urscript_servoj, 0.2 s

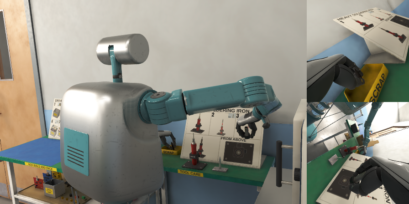R joints 112 52 -125 76 -21 52 58, 572 -271 181, 44 19 -88, -24 97 8, 21, tips 15 26 124, 22 63 126, 4 61 125. L joints 34 47 -49 97 18 -25 45, 573 210 31, 38 -23 -89, -87 25 -43, 3, tips 15 -37 125, 22 -57 126, 4 -54 125. Torso joints 317. Base. Camera -626 -941 586, 67 72 -17, 72 -69 -7
servoj([1.9574, 0.9051, -2.1809, 1.3222, -0.3736, 0.9062, 1.0170]) # right
rq_move(199) # right
set_thumb([0.015, 0.026, 0.124]) # right
set_index([0.022, 0.063, 0.126]) # right
set_middle([0.004, 0.061, 0.125]) # right
servoj([0.5967, 0.8127, -0.8556, 1.6922, 0.3058, -0.4415, 0.7829]) # left
rq_move(246) # left
set_thumb([0.015, -0.037, 0.125]) # left
set_index([0.022, -0.057, 0.126]) # left
set_middle([0.004, -0.054, 0.125]) # left
set_torso([0.317])
set_base([0.000, 0.000, 0.0000])

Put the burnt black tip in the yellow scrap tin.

rq_move(239) # right
set_thumb([0.017, 0.034, 0.123]) # right
set_index([0.021, 0.055, 0.123]) # right
set_middle([0.004, 0.060, 0.124]) # right
servoj([0.5967, 0.8131, -0.8553, 1.6930, 0.3057, -0.4421, 0.7833]) # left
rq_move(240) # left
set_thumb([0.015, -0.035, 0.124]) # left
set_index([0.021, -0.057, 0.126]) # left
set_middle([0.004, -0.055, 0.125]) # left
set_base([0.000, 0.000, -0.0002])
